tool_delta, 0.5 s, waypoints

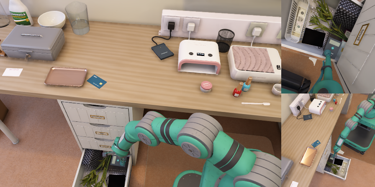R -120 1372 561, -6 99 11, -40 -13 91, 0. Camera 1556, 0 78 63, 100 1 0

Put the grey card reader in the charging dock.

R509485308502497521500
